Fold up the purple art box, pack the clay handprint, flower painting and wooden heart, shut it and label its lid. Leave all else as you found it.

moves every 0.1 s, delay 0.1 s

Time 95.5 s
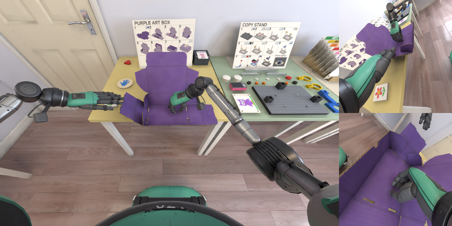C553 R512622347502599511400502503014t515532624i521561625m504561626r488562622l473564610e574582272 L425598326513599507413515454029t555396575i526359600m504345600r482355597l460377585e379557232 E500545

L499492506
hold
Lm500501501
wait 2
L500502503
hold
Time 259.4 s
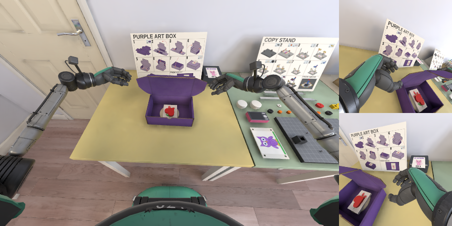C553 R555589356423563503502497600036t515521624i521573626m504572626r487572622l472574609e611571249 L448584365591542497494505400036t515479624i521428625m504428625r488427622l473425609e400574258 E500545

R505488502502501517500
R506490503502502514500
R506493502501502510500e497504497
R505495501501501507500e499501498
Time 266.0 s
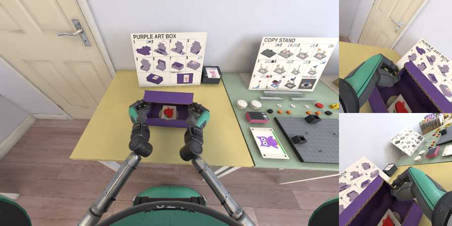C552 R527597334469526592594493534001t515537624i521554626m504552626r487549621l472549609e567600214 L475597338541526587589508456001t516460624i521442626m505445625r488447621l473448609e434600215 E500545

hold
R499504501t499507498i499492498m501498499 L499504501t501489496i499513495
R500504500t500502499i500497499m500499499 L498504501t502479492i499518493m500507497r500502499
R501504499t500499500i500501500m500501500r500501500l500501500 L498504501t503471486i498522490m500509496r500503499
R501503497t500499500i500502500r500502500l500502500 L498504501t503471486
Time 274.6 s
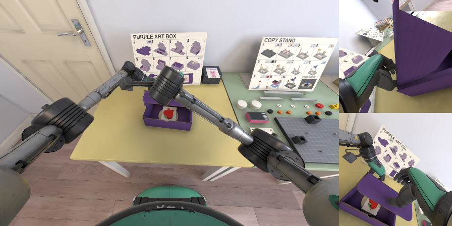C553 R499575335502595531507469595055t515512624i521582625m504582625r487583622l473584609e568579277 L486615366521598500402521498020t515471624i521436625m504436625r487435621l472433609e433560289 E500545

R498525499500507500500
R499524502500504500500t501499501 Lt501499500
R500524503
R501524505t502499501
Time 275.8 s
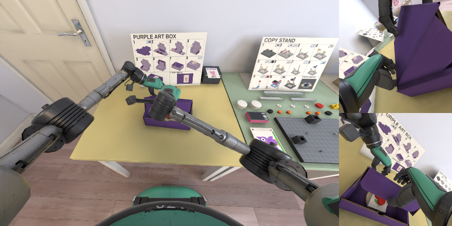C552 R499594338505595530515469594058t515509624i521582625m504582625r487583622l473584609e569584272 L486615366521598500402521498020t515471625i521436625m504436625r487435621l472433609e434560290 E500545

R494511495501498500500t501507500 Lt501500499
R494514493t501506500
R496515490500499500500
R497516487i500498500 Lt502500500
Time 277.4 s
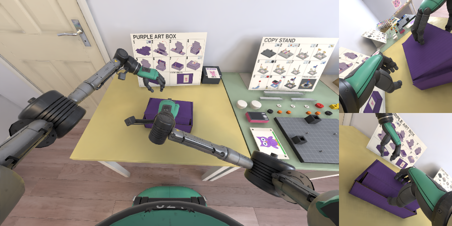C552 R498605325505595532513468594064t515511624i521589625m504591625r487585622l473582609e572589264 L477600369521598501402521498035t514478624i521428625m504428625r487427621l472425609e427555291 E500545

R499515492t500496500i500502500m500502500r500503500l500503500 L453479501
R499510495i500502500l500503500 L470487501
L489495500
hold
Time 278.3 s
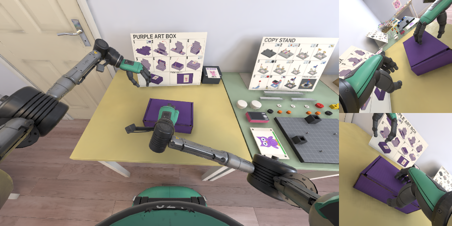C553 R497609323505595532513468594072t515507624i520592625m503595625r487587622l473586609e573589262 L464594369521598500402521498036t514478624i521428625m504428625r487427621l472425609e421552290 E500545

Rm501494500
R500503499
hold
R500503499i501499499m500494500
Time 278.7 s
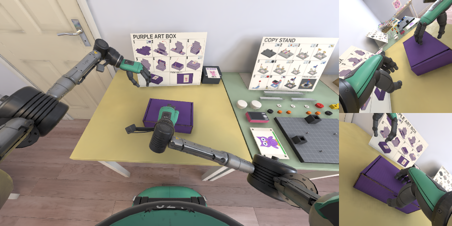C553 R497609323505595532513468594071t515507624i520591626m504594625r487587622l473586609e573590262 L464594369521598500402521498036t514478624i521428625m504428625r487427621l472425609e421552290 E500545

R500503500
Rm500494500
hold
Ri500501500
hold
R501493499t500506500i500492501m500493500r500494500l500495500 L500500492499498502500t501495501i500505500m500506500r500505500l500506500
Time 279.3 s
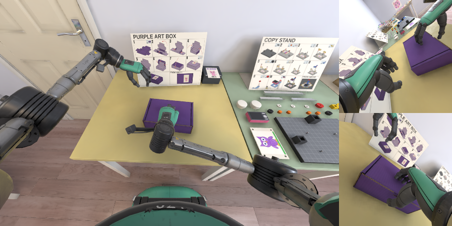C553 R497610323505595532513468594070t515507624i521590625m504593625r487587622l473586609e573590262 L464594369521598500402521498036t514478624i521428625m504428625r487427621l472425609e421552290 E500545

R502476500t500511500i500486501m500488500r500489500l500490500 L500500477497495506500t501490501i500511500m500511500r500511500l500512500
R503463503500500500500t500512500i500486500m500488500r500488500l500490500 L500500464495492509500t501489500i500512500m500512500r500511500l500512500e464517474
R516469513502499499500t500510500i500488500m500488500r500495500l500497500 L500500455494491510500t500497500i500501500m501501500r500507500l500506500
R533483526505499499500t500502500i500495500m500490500r500495500l500497500 L501500453493491510500t501488496i500506498m501503498r500505500l500504500
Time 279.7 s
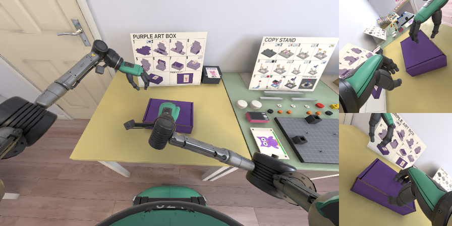C553 R499600324504595532512468594047t515517624i521577625m504581625r487577622l473577609e574588265 L464594358512599497401511488016t515469625i521438625m504438625r487437621l472436609e408557280 E500545

R543490533507500499500t500502500i500497500m500495500e539486499 L502500467495494507500t500497500i500503500m500503500
R545492534508500499500i500498500m501500500e539484498 L502500487
R544491535508499499500t500509499i500494499m500499500 L501500498t499501502
R543492535507499499500t499500500i500499500m500499500 L501500500499500500500t500492498i500505499m500502499
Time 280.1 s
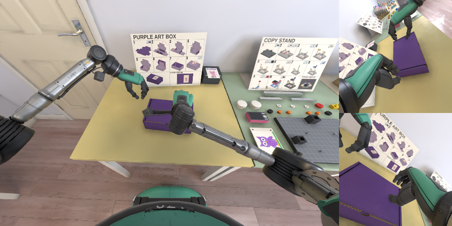C553 R516595338506591541511459590038t515520624i521572625m504575625r487573622l473575609e590581264 L463595347504600493402502481009t516465624i521441625m504441625r487441621l472439609e402558275 E500545

R543491534507500499500t500507499i500497500m500497500 Lt500499500i500501500m500501500
R543492533508500499500t500497500i500503500m500499500
R543496533509499499500i500502500e526483491
R542502534511499499500e523485489 Li500499500
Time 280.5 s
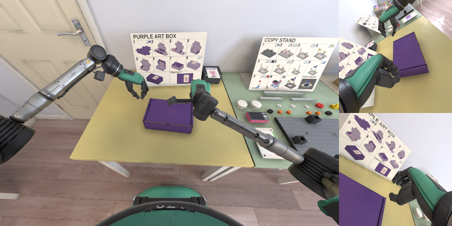C553 R534592353507586550509449586032t515524624i521571625m504572625r487573622l473575609e601575260 L464594347504600492402502481006t515463624i521443625m504442625r487441621l472439609e402558276 E500545

R542509534514499499500e517491488
R541515533516499498500
R541519533516499498500
R540518534517499498500
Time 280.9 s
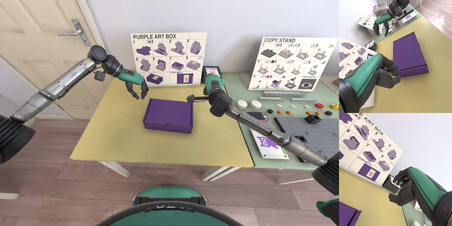C553 R552596368508574566506433574036t515521624i521572625m504573625r487573622l473575609e607573256 L464595347504600492402502481007t515464624i521442625m504442625r487441621l472439609e402558276 E500545

R540519534517499498500e493509498
R538520533517499498500
R529521538516499498500
R516524540514499498500
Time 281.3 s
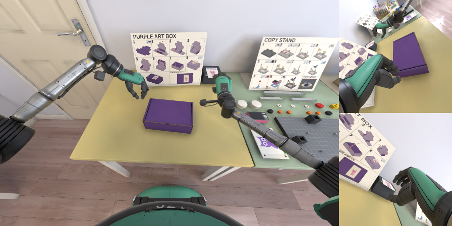C553 R569603383509557582503418557036t515521624i521572625m504573625r487573622l473575609e601578257 L464594347504600492402502481007t515464624i521442625m504442625r487441621l472439609e402558276 E500545

R505516528509499499500
R499506511 L499500500
R498500501
hold
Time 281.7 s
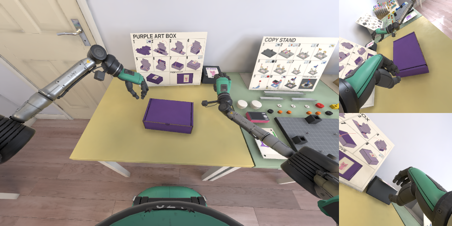C553 R572608392508548587501412548036t515521624i521572625m504573625r487573622l473575609e594579263 L464594347504600492402502481007t515464624i521442625m504442625r487441621l472439609e402558275 E500545

hold
hold
hold
R499500500 L500500501
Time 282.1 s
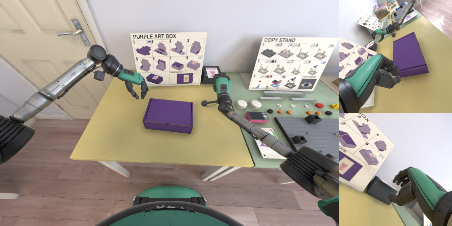C553 R571608392509548587501412548036t515521624i521572625m504573625r487573622l473575609e594579263 L464594347504600492402502481007t515464624i521442625m504442625r487441621l472439609e402558276 E500545

hold
hold
hold
R500500511t500504500i500496500m500495500r500495500l500496500
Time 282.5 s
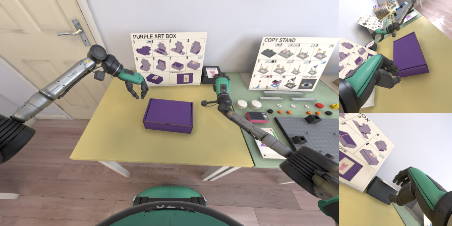C553 R571608392509548587501412548036t515521624i521572625m504573625r487573622l473575609e594579263 L464594347504600492402502481007t515464624i521442625m504442625r487441621l472439609e402558276 E500545

R500500523
R500500529501500500500i500495500m500495500r500495500
R501501527t500503500i500495500m500495500r500495500l500495500
R501500516t500503500m500495500r500495500
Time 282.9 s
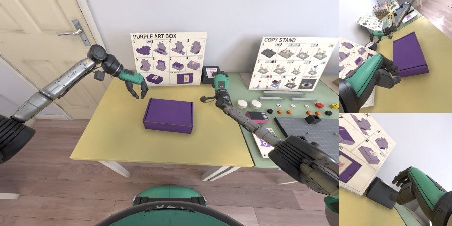C553 R572608403508547588502412547027t515525624i521567625m504567625r487567622l473570610e585576273 L464594347504600492402502481007t515464624i521442625m504442625r487441621l472439609e402558276 E500545

Ri500495500m500495500r500495500l500495500
Rt500503500i500495500m500495500r500494500l500495500
Rt500503500i500495500m500495500r500495500l500494500
R500500500t500503500i500495500m500495500r500494500l500494500
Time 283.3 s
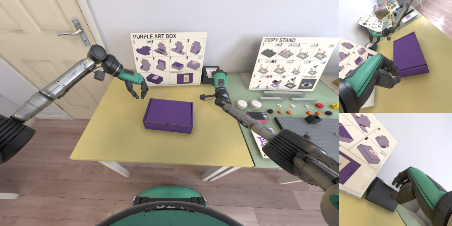C553 R572608404508547588502412547017t515529624i521561625m504560625r487560622l473564610e584575275 L464594347504600492402502481007t515464624i521442625m504442625r487441621l472439609e402558276 E500545

Rt500504500i500495500m500495500r500494500l500494500
Rt500504500i500495500m500495500r500494500l500494500
Rt500504500i500495500m500495500r500494500l500494500
Rt500504500i500495500m500495500l500495500
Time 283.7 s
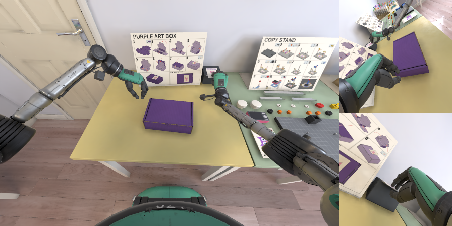C553 R572608404509547588502412547007t515533624i521555626m504555626r487553622l473556610e584575275 L464594347504600492402502481007t515464624i521442625m504442625r487441621l472439609e402558276 E500545

Rt500504501i500495500m500496500
Rt500504500i500499499m500500499
R500500500t499505500i500500499m500501499
R501497503496501501500t499506499
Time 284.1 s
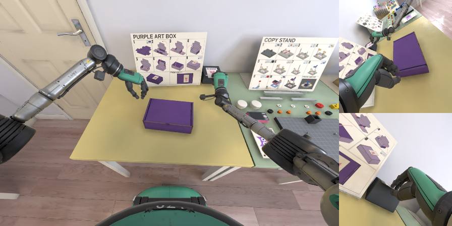C553 R572608404509547588502412547002t515537625i521554625m504554625r487551622l473553610e584575275 L464594347504600492402502481007t515464624i521442625m504442625r487441621l472439609e402558276 E500545

R501490505493501501500t500504500
R500485508493500500500t501511496i499493498m500496499r501498499l500497500
R500484510494499500500t503522490i499488495m500494497r501496498
R500484512495500500500t504530484i498484493m501491496r501495498
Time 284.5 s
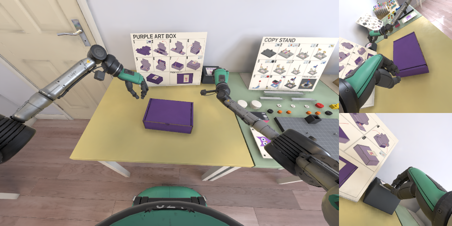C553 R572603407509555583502417555000t515541624i521551625m504552625r487551622l473551610e585574275 L464594347504600492402502481007t515464624i521442625m504442625r487441621l472439609e402558276 E500545

R500484512495500500500m501493496
R501481514493500501500t504528486i500484493m501492496r501495498l500499500
R501478516491500501500t505525487i503483492m500491495
R500476516491500500500i503481491
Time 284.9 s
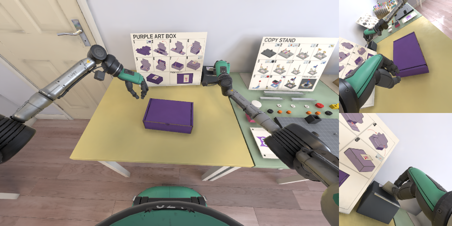C553 R572596413508563577503423563000t514544622i516553625m504553625r488547620l473550610e584570279 L464594347504600492402502481007t515464624i521442625m504442625r487441621l472439609e402558276 E500545

R500475516491500500500t504524488
R501474517491500500500
R501472515491500500500
R501465503490500501500
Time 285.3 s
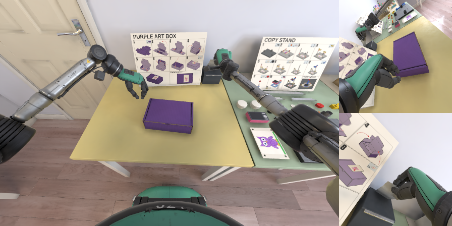C553 R572586419508572569503431572000t516543623i520553625m503553625r488547620l473550610e585557286 L464594347504600492402502481007t515464624i521442625m504442625r487441621l472439609e402558276 E500545

R501463490490500501500e528463500
R500477488493500501500 L500499499
R500492494
hold
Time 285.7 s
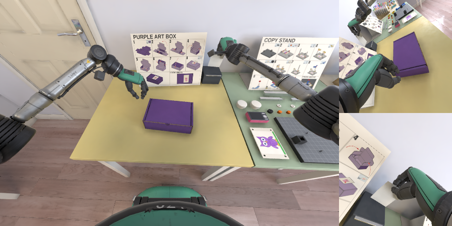C552 R572576416508578562504438578000t516543623i520553625m503552625r488546620l473550610e592548287 L463594347504600492402502481007t515464624i521442625m504442625r487441621l472439609e402558276 E500545

R499500501499500500500
Rt501524488
hold
hold
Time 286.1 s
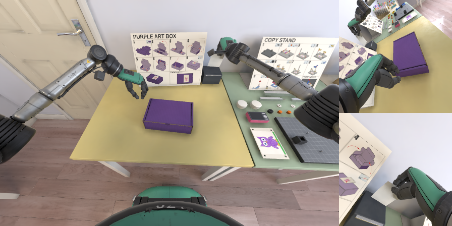C553 R572576416508579561504439579000t515543623i520553625m503553625r488546620l473550610e592547286 L463595347504600492402502481007t515464624i521442625m504442625r487441621l472439609e402558276 E500545

hold
R500499500
R501499499
R501499499t501523489m501490495
hold
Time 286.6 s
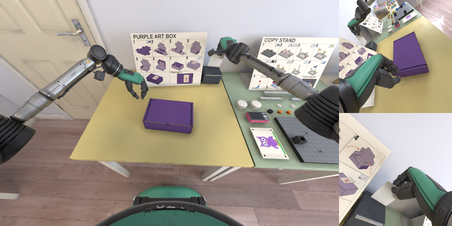C553 R572576416508579561504439579000t515543623i520553625m503552625r488546620l473550610e593547286 L463595347504600492402502481007t515464624i521442625m504442625r487441621l472439609e402558276 E500545

hold
R493500479
R485500458
R482499447
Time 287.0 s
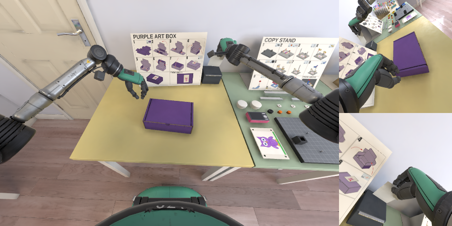C553 R569576408508579561503439579000t515543623i520553625m503552625r488546620l473550610e599549281 L463595347504600492402502481007t515464624i521442625m504442625r487441621l472439609e403558275 E500545

R479499448e528505474
R472501454500501500500e517503482
R464503460e507505490
R460503462499501500500t500523489m502491495e500508496
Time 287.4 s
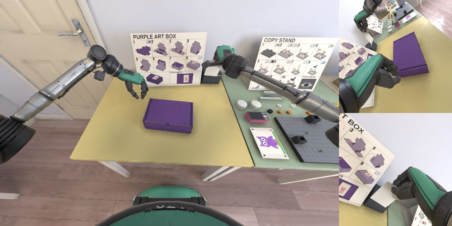C552 R558576389508578562504438578000t515543623i520552625m503552625r488546620l473550610e607552273 L463595347504600492402502481007t515464624i521442625m504442625r487441621l472439609e402558276 E500545

R459503461499502500500e497509499
R459502461e494509502
R459503462500501500500e491510504
R460503462500502500500e488512506
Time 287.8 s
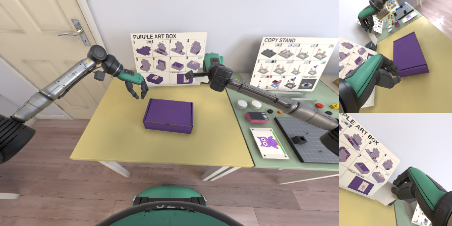C553 R541577373510579561506438578000t515543623i520552625m504552625r488546620l473550610e605556273 L463594347504600492402502481007t515464624i521442625m504442625r487441621l472439609e402558276 E500545

R459503462e484513507
R459503462499502500500e481513509
R459502461
R460503461500502500500t499522489i499480490
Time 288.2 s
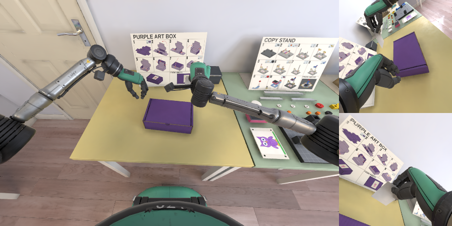C553 R525578357511579561508438578000t515543623i520552625m504552625r488546620l473550610e597561277 L463594347504600492402502481007t515464624i521442625m504442625r487441621l472439609e402558276 E500545

R460503462
R460502463500501500500e467513511
R463502465499501500500e467511511
R476501477
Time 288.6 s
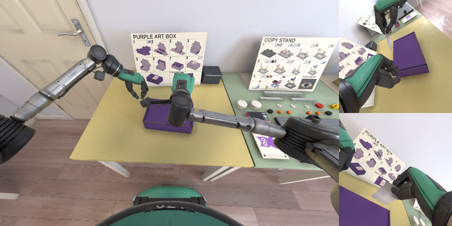C553 R508579341512579561510438578000t515542623i521552625m504552625r488546620l473550610e585567281 L463594347504600492402502481007t515464624i521442625m504442625r487441621l472439609e402558276 E500545

hold
hold
hold
hold
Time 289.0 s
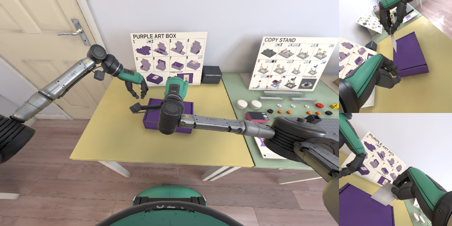C553 R506579339512579560510439578000t515542623i521552625m504552625r488546620l473550610e582568281 L463594347504600492402502481007t515464624i521442625m504442625r487441621l472439609e402558276 E500545

hold
R499510502501500500500
R499520503503501499500
R498522494506501499500
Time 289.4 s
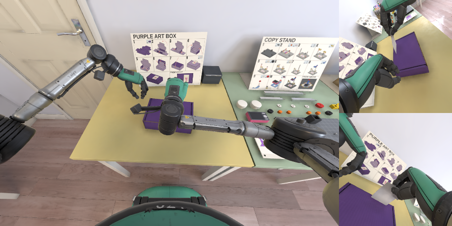C553 R506583340513578562510437577000t515542623i521552625m504552625r488546620l473550610e582569280 L463594347504600492402502481007t515464624i521442625m504442625r487441621l472439609e402558276 E500545

R497518483509500499500t498522490i498481491m501490494 L501500500
R497517479509499499500t499525488i498483491 L508499498
R498516481508500499500t499525489e499506494 L516499497
R498515483506500499500i498485492e497505496 L523498497
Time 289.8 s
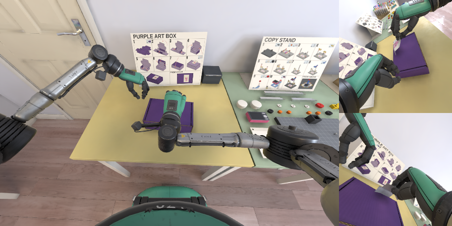C553 R505591333514570571509428569000t514541623i523549624m503552624r488546620l473550610e582573277 L467594347504600492402502481007t515464624i521442625m504442625r487441621l472439609e404558276 E500545

R498514485505500500500i497486493e497507495 L526498497
R498514487505500500500t502525489e497513490 L528499496
R499513488505500500500i500483491e498516486 L527499496
R499513490504500499500e498515485 L525500496
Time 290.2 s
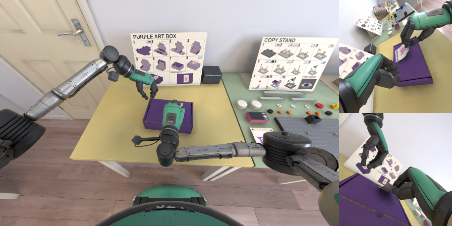C553 R504596327514564576508423563000t512541624i518550624m503552624r488546620l473550610e581578273 L478594345504600492402502481007t515464624i521442625m504442625r487441621l472439609e408559279 E500545

R499512492504500499500e498512487 L524500497
R499511493504500499500e497510489 L524500497
R499511492503500500500t503525488i499484492e498510490 L522500497
R500507495502500500500 L513500498
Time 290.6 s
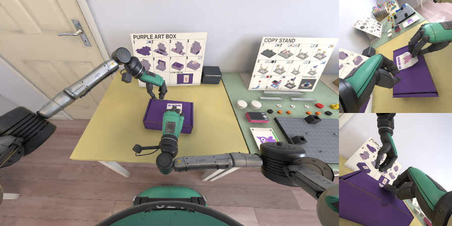C553 R504601324515559579507420559000t512541624i521550624m503553625r488546620l473550610e580583269 L488595345504600492402502481007t515464624i521442625m504442625r487441621l472439609e412560282 E500545

L505500499
hold
Rt504524489m502488494
hold
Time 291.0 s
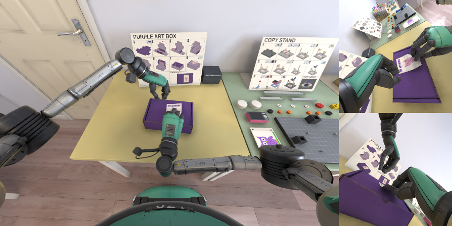C553 R504601324515559580507419558000t512541623i521550624m503553625r488547620l473550610e580583268 L489595344504600492402502481007t515464624i521442625m504442625r487441621l472439609e413560282 E500545

R500499501500501500500
R499497502500502500500e497504495
R499496503e496506493
R498496503500502500500e496506494
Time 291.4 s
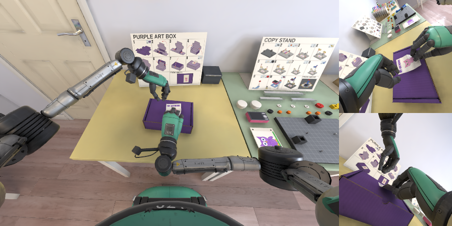C553 R503601324516559579508419558000t513541624i521550624m504553625r488546620l473550610e579584267 L489595344504600492402502481007t515464624i521442625m504442625r487441621l472439609e413560282 E500545

R498497504500502500500e494506495
R498498504500503501500t505525488i499485492e494506494
R499501503e495506494
R499502502500501500500e497506494
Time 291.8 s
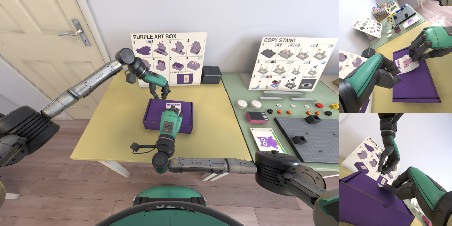C553 R503600326518559579511419558000t513541624i520550624m504553625r488546620l473550610e576587264 L489595344504600492402502481007t515464624i521442625m504442625r487441621l472439609e413560282 E500545

R500503502
R500503501
hold
R500501500
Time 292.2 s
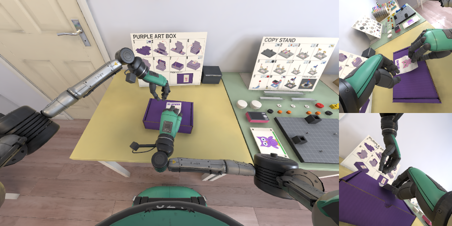C553 R503601326519559579511419558000t513541624i520550624m504553625r488546620l473550610e576588263 L489594344504600492402502481007t515464624i521442625m504442625r487441621l472439609e413560282 E500545

hold
Rt506524489
L503500499
R501501500 L518502497
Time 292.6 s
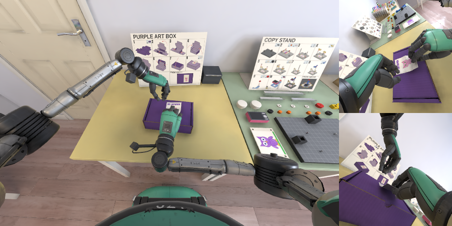C553 R503601326519559579510419558000t513541624i520550624m504553625r488546620l473550610e576588263 L489595344504600492402502481007t515464624i521442625m504442625r487441621l472439609e413560282 E500545

L533504494
L536508493
L528511494
L517515496
